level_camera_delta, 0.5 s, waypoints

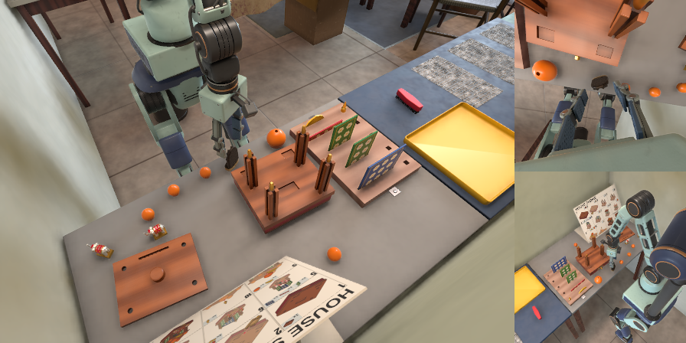R -93 549 489, -5 100 3, -52 0 -86, 61. Base. Camera 629, -3 81 58, 100 4 0

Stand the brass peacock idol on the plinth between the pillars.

R501551499501502500500
